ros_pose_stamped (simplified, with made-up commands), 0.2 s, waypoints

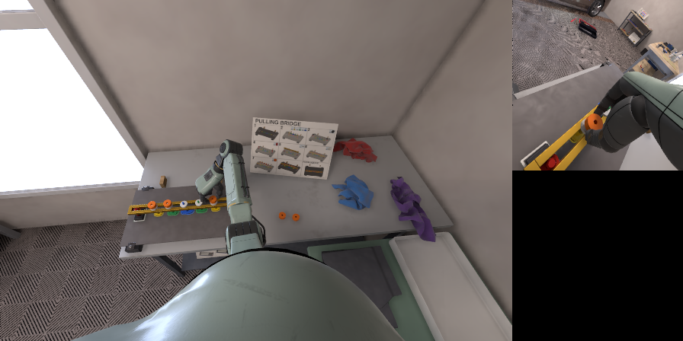R 529 283 132, 0 0 -100, -61 79 0, 14, tips 20 33 149, 21 79 150, 8 52 88, -14 49 78. Base. Head 10 53. Camera 103 13 948, 60 10 -80, 17 -98 0
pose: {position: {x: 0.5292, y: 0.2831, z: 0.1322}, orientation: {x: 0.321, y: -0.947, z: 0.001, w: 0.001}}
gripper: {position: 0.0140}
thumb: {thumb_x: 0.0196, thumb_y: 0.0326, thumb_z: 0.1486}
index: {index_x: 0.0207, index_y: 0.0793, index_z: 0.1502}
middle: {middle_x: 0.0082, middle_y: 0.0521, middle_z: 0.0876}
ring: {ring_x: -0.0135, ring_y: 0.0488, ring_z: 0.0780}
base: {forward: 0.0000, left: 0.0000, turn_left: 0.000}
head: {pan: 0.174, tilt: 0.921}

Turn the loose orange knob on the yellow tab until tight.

pose: {position: {x: 0.5288, y: 0.2815, z: 0.1318}, orientation: {x: -0.030, y: -1.000, z: 0.002, w: 0.001}}
gripper: {position: 0.0000}
thumb: {thumb_x: 0.0215, thumb_y: 0.0520, thumb_z: 0.1436}
index: {index_x: 0.0235, index_y: 0.0600, index_z: 0.1443}
middle: {middle_x: 0.0083, middle_y: 0.0522, middle_z: 0.0799}
ring: {ring_x: -0.0135, ring_y: 0.0498, ring_z: 0.0714}
base: {forward: -0.0002, left: 0.0000, turn_left: -0.001}
head: {pan: 0.172, tilt: 0.921}
